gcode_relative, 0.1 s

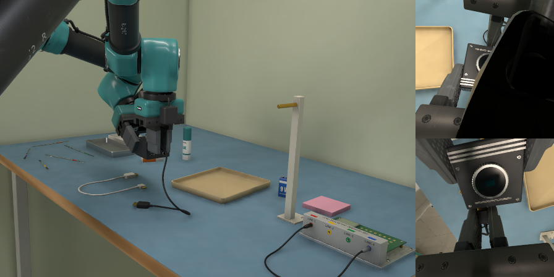R 694 -56 926, 0 0 -100, 90 -43 0, 14. L 742 7 917, -36 -74 -57, -89 45 -1, 60. Camera -148 -612 1173, 87 45 -22, 47 -88 4

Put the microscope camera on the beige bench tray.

T1 G91 G1 X-0.1 Y0.6 Z0.0 A0.0 B0.0 C0.0 S0.3
T2 G91 G1 X0.0 Y0.0 Z0.0 A0.0 B0.0 C0.0 S49.8
